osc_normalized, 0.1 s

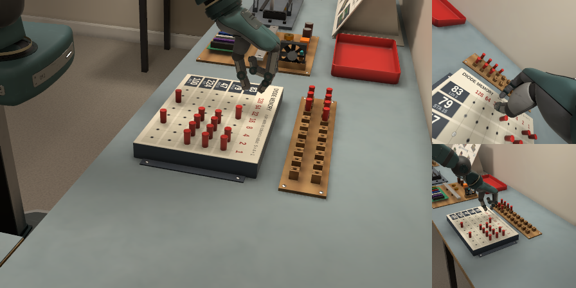R 591 -96 80, -1 0 -100, 98 -20 -1, 4, tips 15 33 124, 16 61 125, 7 43 70. Camera 631 -936 447, -11 86 -51, 99 15 4

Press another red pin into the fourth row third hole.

[0.146, 0.004, 0.000, 0.001, 0.003, 0.019, 0.91, 0.000, 0.000, 0.000, 0.000, 0.000, 0.000, 0.000, 0.000, 0.000]
